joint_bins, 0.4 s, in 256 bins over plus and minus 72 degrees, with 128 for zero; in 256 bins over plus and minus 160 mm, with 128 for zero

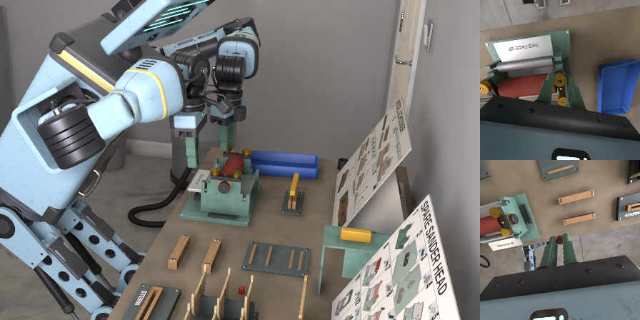R joints 155 65 -93 128 113 -100 64, 386 -282 208, 7 0 -100, 0 -100 0, 12. L joints 144 18 -96 111 -71 84 70, 405 23 135, 0 0 -100, 35 94 0, 23. Torso joints 319. Base. Camera 691 -1559 752, -14 91 -38, 98 17 4

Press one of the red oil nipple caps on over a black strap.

128 128 128 128 128 128 128 0 120 128 137 129 123 136 47 36 127 128 128 128
